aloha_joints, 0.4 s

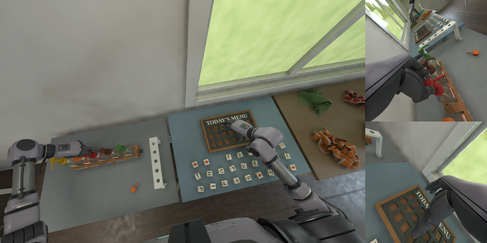R joints -27 42 131 35 -58 1, 350 -330 1013, 0 0 -100, 91 42 0, 96, tips 15 -12 123, 26 105 124, 5 106 125, -16 106 122, -40 102 103. L joints 10 51 81 88 -93 -88, 403 498 1007, 0 0 -100, -12 99 0, 19, tips 20 -28 123, 22 -64 125, 5 -61 124, -12 -43 55, -28 -40 51. Torso joints 622. Base. Camera 215 -11 1710, 35 -7 -93, -20 -98 0
[0.168, 0.897, 1.408, 1.532, -1.628, -1.537, 0.20, 0.020, -0.028, 0.123, 0.022, -0.064, 0.125, 0.005, -0.061, 0.124, -0.012, -0.043, 0.055, -0.028, -0.040, 0.051, -0.479, 0.728, 2.293, 0.619, -1.018, 0.026, 1.00, 0.015, -0.012, 0.123, 0.026, 0.105, 0.124, 0.005, 0.106, 0.125, -0.016, 0.106, 0.122, -0.040, 0.102, 0.103, 0.622, 0.000, 0.000, 0.000]

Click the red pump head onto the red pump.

[0.199, 0.874, 1.382, 1.504, -1.681, -1.591, 0.05, 0.024, -0.083, 0.086, 0.019, -0.032, 0.109, 0.005, -0.034, 0.107, -0.012, -0.042, 0.056, -0.028, -0.040, 0.051, -0.478, 0.725, 2.291, 0.619, -1.018, 0.023, 1.00, 0.015, -0.012, 0.123, 0.026, 0.105, 0.124, 0.005, 0.106, 0.125, -0.016, 0.106, 0.122, -0.040, 0.102, 0.103, 0.623, 0.000, 0.000, 0.000]
